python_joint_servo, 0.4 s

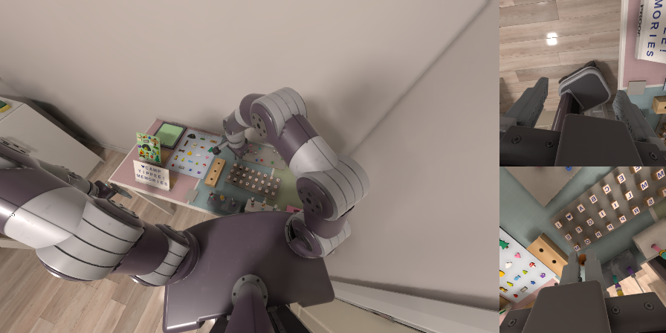R joints -25 18 47 77 -1 37 81, 430 -22 191, 2 -1 -100, -82 -57 -1, 11. L joints 52 10 30 109 0 30 -4, 262 445 235, 0 1 -100, 74 -68 0, 94. Torso joints 776. Base. Camera 7 -8 855, 49 -8 -87, -15 -99 0
right.servo_j([-0.430, 0.312, 0.820, 1.347, -0.022, 0.647, 1.407])
right.gripper.move(0.011)
left.servo_j([0.902, 0.171, 0.532, 1.906, -0.003, 0.525, -0.072])
left.gripper.move(0.094)
torso.move(0.776)
base.move(0.000, 0.000, 0.000)

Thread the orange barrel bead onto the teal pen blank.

right.servo_j([-0.667, 0.162, 0.890, 1.517, -0.010, 0.563, 1.635])
right.gripper.move(0.000)
left.servo_j([0.902, 0.170, 0.532, 1.906, -0.002, 0.524, -0.072])
